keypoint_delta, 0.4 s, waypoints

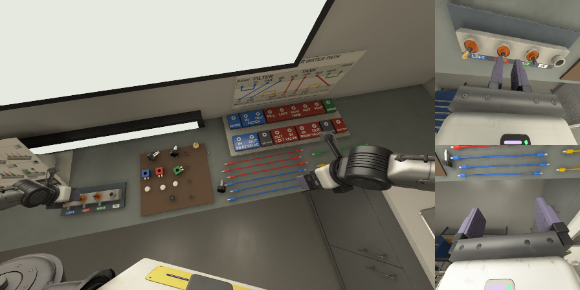R 307 507 93, -4 100 8, 94 1 33, 94. L -613 728 47, 0 100 0, 99 0 12, 18. Base. Head 12 69. Camera 838, 0 93 36, 100 0 0

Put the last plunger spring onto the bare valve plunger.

R500500500 L651501557508500497502500531 B500500500
